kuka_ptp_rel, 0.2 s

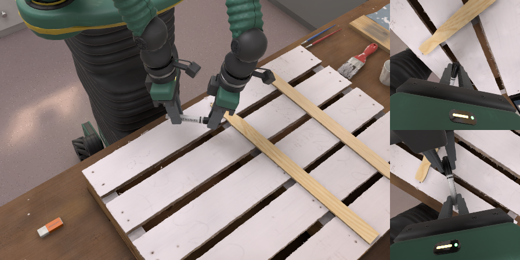R joints -2 35 18 122 -15 14 -22, 439 -44 191, 13 16 -98, 79 -62 0, 15. L joints -17 48 -2 91 18 47 54, 496 30 191, -13 -17 -98, 79 -62 0, 20. Torso joints 716. Camera 1023 -368 1004, -51 33 -79, 51 86 3

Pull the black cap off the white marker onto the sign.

R: PTP_REL {A1 0.99, A2 -0.60, A3 0.28, A4 1.31, A5 -0.07, A6 -0.61, A7 -0.51}
R: GRIP(0.0)
L: PTP_REL {A1 0.87, A2 0.43, A3 -0.13, A4 -0.98, A5 -0.16, A6 0.71, A7 -0.70}
L: GRIP(0.2)
